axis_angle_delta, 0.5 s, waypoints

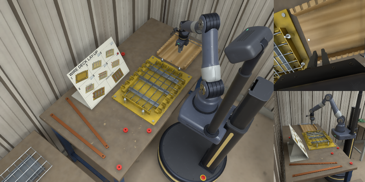R 428 -298 952, 0 1 -100, 0 -100 -1, 16. Base. Camera -86 917 2220, 35 -46 -81, -80 -60 0

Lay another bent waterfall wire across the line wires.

position: 1.2 -19.9 -1.4; rotation: -0.98 0.17 0.09 0.4
base: 0.0 0.0 0.0
